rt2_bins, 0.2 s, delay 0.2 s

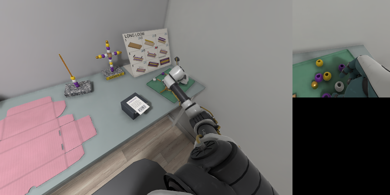R 483 -672 48, 51 -27 -82, -48 -88 -1, 22, tips 15 21 125, 15 73 126, 6 43 74, -10 40 66, -22 39 59. Base. Head -35 41. Camera 132 -55 534, 50 -43 -75, -57 -81 8

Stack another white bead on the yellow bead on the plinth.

0 128 128 124 128 128 128 195 128 128 128 128 128 128 128 128 128 128 128 128 128 128 128 128 128 128 128 128
